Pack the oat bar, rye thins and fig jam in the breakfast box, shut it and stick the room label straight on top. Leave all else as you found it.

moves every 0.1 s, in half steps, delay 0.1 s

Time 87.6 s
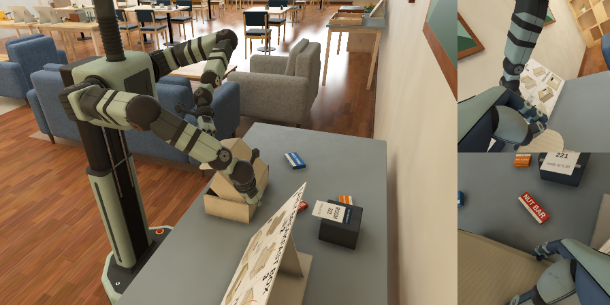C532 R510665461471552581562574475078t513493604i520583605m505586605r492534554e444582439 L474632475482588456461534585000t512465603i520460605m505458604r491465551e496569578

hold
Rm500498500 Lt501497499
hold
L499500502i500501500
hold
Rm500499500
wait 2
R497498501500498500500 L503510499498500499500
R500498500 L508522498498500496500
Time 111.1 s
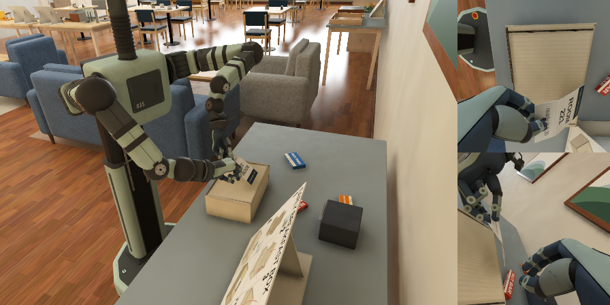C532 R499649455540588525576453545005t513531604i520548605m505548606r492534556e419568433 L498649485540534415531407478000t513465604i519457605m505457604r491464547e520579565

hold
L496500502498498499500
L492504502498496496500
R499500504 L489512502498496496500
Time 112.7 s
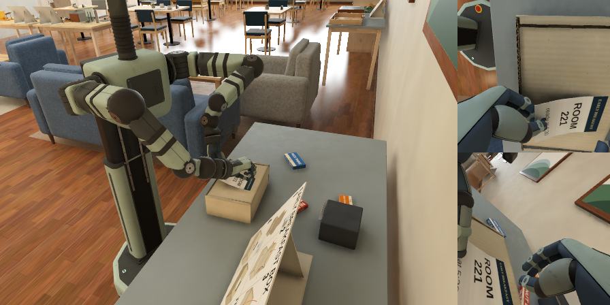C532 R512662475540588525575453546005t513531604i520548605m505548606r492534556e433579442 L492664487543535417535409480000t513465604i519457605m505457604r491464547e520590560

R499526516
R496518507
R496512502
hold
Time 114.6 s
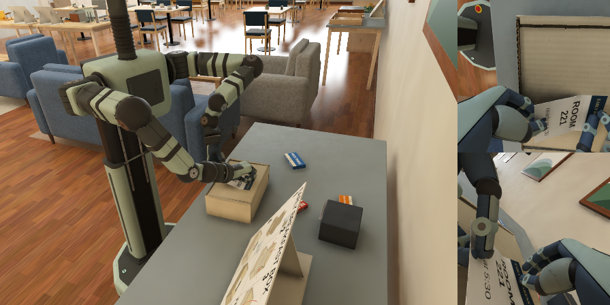C532 R513668479540588525575453546003t513532605i520548605m505548606r492534556e436585443 L492665487543535417535409480000t513465604i519457605m505457604r491464547e520591560

Rt499492501
hold
Rt499491502
Rt499490502 Lt500490496i499505498m499504498
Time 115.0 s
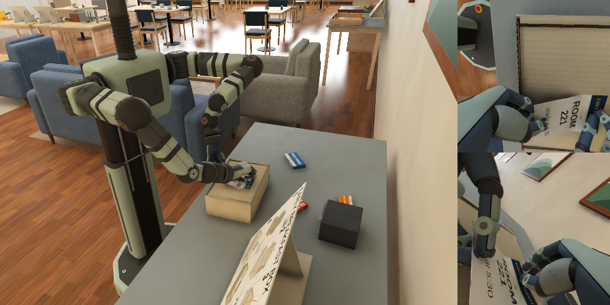C532 R512668479540588525575453546002t513533603i520548605m505548606r492534556e436585443 L492665487543535417535409480000t513465604i519457605m505457604r491464547e520591560

Lt500497499i500502499m500502499
Lt500501500i500499500m500499500
Rt498489503
Lt500501500i500499500m500499500
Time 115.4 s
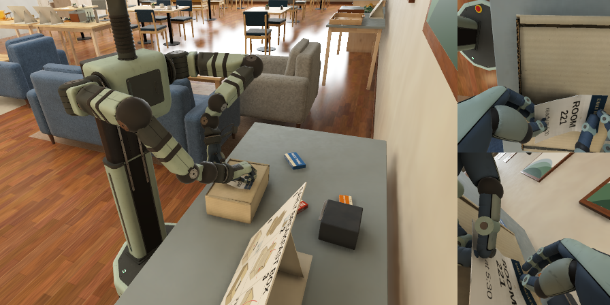C532 R513668479540588525575452546003t513533603i520548605m505548606r492534556e436585443 L492665487543535417535409480000t513467604i519456605m505456604r491464547e520591560

Rt498489503 Li500499500m500499500
Rt498488502 Lt500503500i500497500m500497500
Lt500507500i500492500m500493500r500501502
Lt500507500i500489500m500492500r500501504
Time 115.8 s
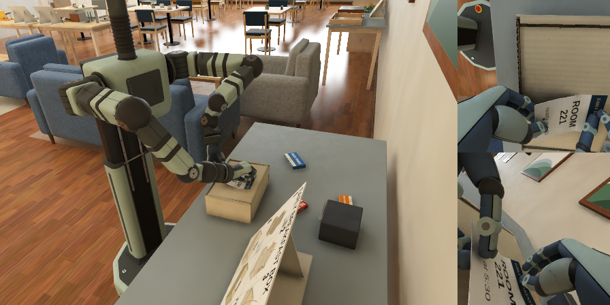C532 R513668479540588526575452546003t513532604i520548605m505548606r492534556e436585443 L492665487543535417535409480003t513469604i519454605m505454604r491464547e520591560

Rt498487502 Li500490500m500494501r500501504
Rt498487503 Lt500503500m500496501r500501505
Li501499500m500496501r500501504
Li501500501m500496501r500500504
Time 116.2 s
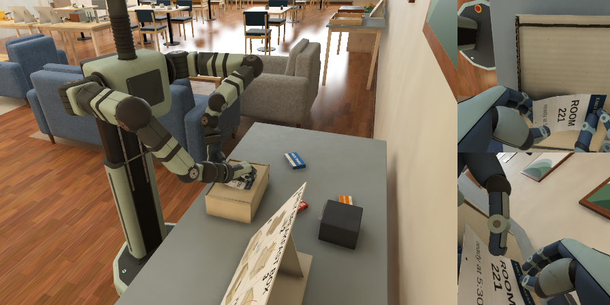C532 R513668479540588526575452546004t513532604i520548605m505548606r492534556e436585443 L492664486543535417535409480016t512474604i519445604m505448604r492466552e520590560

Rt498487502 Li501501501r500500502
Lm500496501
Rt498486502 L495500504m500495501
L493500507i500501500
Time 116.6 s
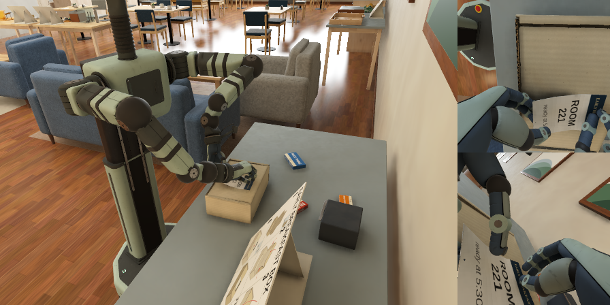C532 R513668479540588526575452546004t513532604i520548605m505548606r492534556e436585443 L492664486543535417535409480016t513475604i520445605m505448605r492466555e520590560

L485500516m500496501
L475498527m500496501
R496510499 L469494537502506501500
L467490538505512503500t500502501i500498500m500496500
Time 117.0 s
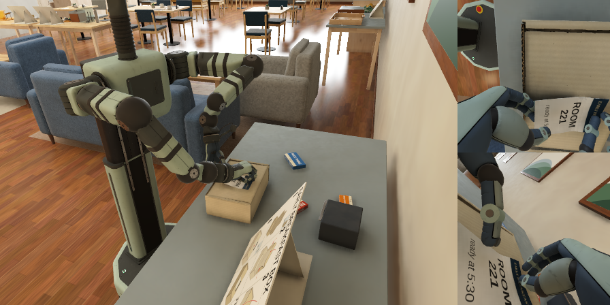C532 R513668479540588526575452546005t514531605i520548605m505548606r492534556e436585443 L491664489543535417535409480018t513475604i520446605m506444606r492466555e520590560

R496508499 L477486535509524508500t500506500i499495499m500496499e505492551
R493508500t495487501 L494482527512536510500t500509500i499491500m500495499e506488574
R483508503 L509478523513546513500t500511500i500490500m500493499
R471508507t496487501 L516472523513552513500t500511500i500489500m500491500
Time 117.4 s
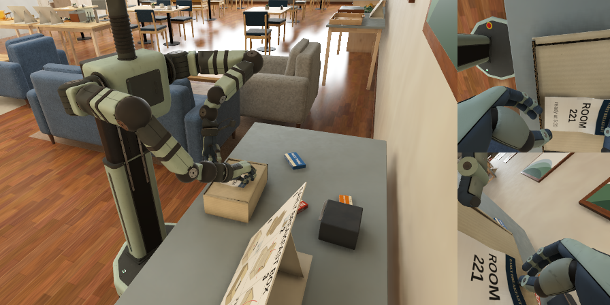C532 R512668480540588526575452546005t512530604i520548605m505548606r492534556e435584443 L486661497522544413535413465031t512482604i520439605m505438605r492466555e521587574

R459508511 L523466527510554514500t500511500i500489500m500489500
R450506515t500488502 L527464535507554512500t500511500i500489500m500489500
R447506515t502489503e487496487 L536468548502552508500t500512500i500489500m500489500
R447506518t503490503e487498487 L542472559497550505500
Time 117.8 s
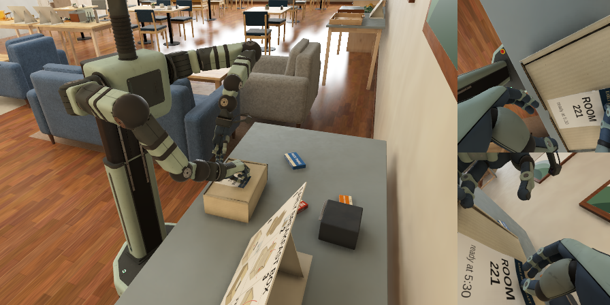C532 R505668482540588525575452546007t508529604i520548605m505548606r492534556e434582442 L490656503488550414527418449054t512494605i520427606m505427605r492466555e519582586

R450506517t504490502e489502488 L546478571491542496500
R454508515t505491502 L549486582484534485500
R462508511t506491502 L550496588475524472500
R473506508t506492502 L549502590472516462500
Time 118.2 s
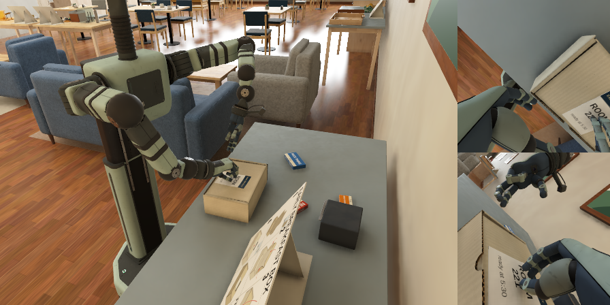C532 R495668486540588525575452546007t510529605i520548605m505548606r492534556e431581439 L501651520463544419504413451070t512502605i520419605m505420605r492466555e510584611

R484506506 L544502582471510457500
Rt504493502 L536500569474504456500
L526500548480500465500
Rt504494501 L516498530488500475500
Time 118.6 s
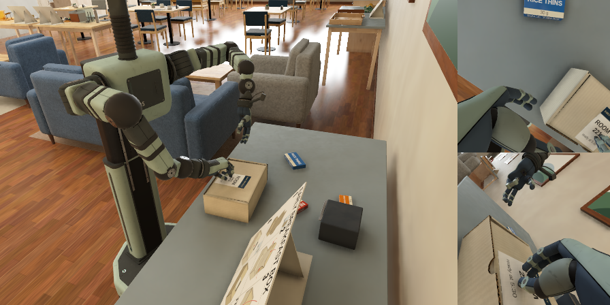C532 R493668487540588525575453546007t512529605i520548605m505548606r492534556e431581439 L510651536469538413477408468070t512502605i520419605m505420605r492466555e496593629

L508498513494500487500
R496506499t503494501
hold
hold
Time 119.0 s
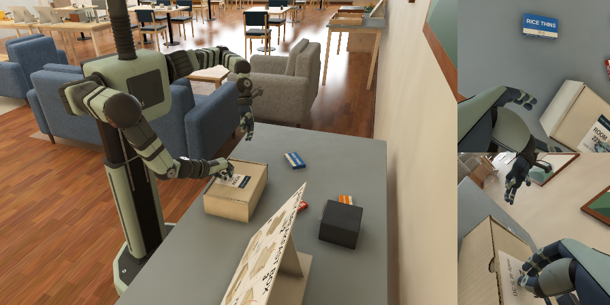C532 R493668486540588525575453546006t514530605i520548605m505548606r492534556e431581439 L513651539473536411467409474070t512502605i520419605m505420605r492466555e488597634

R493494500t502492501i500502500m500502499
R491480499t501488501i500505500m500506500
R487460491t500485500i500508500m500509500
R482446483t498493499i500510500m500511500 L496498499
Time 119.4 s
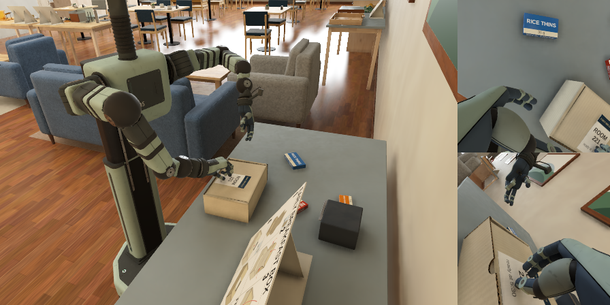C532 R492667486540588525575453546015t515523606i520550605m505550605r492534556e430579439 L513651540473536411467409474070t512502605i520419605m505420605r492466555e488597634

R475444472t498495499i500511500m500511500
R470448461t498495499i500512500m500511500
R469450453t499492500i500512500m500511500
R468452450t499490500i500511500m500511500
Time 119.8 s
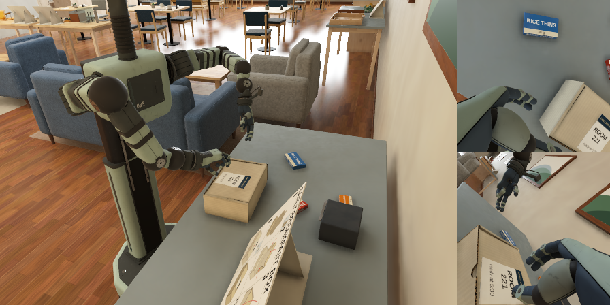C532 R488655480540588525575453546037t513514605i520563605m505564605r492534556e423567436 L513651540473536411467409474070t512502605i520419605m505420605r492466555e488597634

R468452450t500489500i500511500m500511500
R468454450t500490500i500510500m500510500
R468456450
R470460454
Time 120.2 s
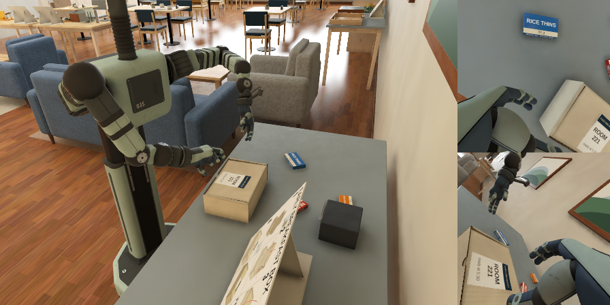C532 R481645470540588525575453546063t513502605i520578605m505577605r492534556e412558433 L513651539473536411467409474070t512502605i520419605m505420605r492466555e488597634

R477470466
R485480478
R492490490
hold
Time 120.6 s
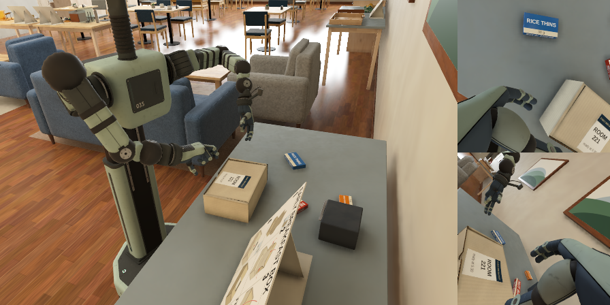C532 R477638462540588525575453546070t513498605i520581605m505580605r492534556e404552432 L513651539473536411467409473070t512502605i520419605m505420605r492466555e488597634

hold
hold
hold
R496500499
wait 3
R505506511
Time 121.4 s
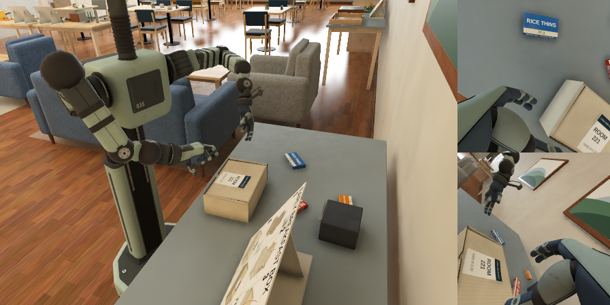C532 R476638462540588525575453546070t513498605i520581605m505580605r492534556e404552432 L513651539473536411467409473070t512502605i520419605m505420605r492466555e488597634

R514514526
R527526549
R539538569
R546546583
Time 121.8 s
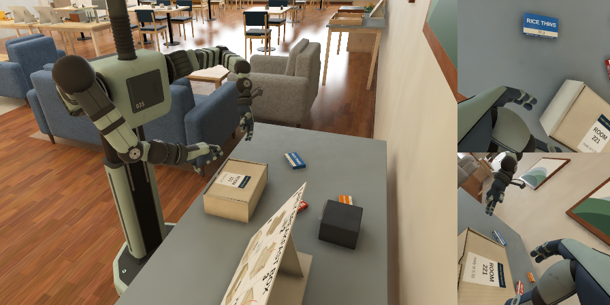C532 R482644471540588525575453546070t513498605i520581605m505580605r492534556e413557434 L513651539473536411467409473070t512502605i520419605m505420605r492466555e488597634

R548548587
R545550585501502498500
R539552579
R530550560500502500500
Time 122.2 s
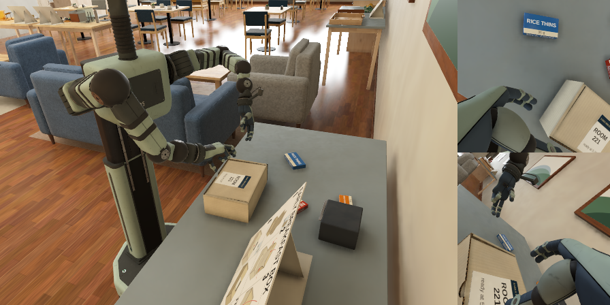C532 R492654487540588526576453545070t513498605i520581605m505580605r492534556e426565439 L513651540473536411467409473070t512502605i520419605m505420605r492466555e488597634

R520548542
R509538523
R500528507
R498518499
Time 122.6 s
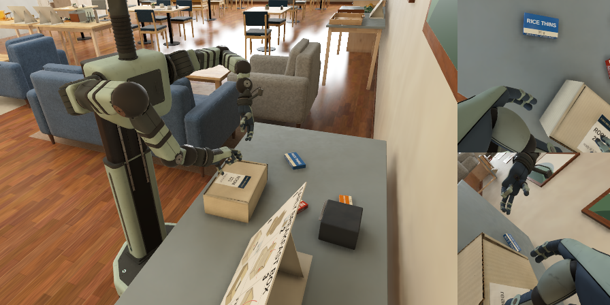C532 R496663496540588525576453545070t513498605i520581605m505580605r492534556e434575444 L513651540473536411467409473070t512502605i520419605m505420605r492466555e488597634

R498508499
R497504501
R497504501
Rt500499500
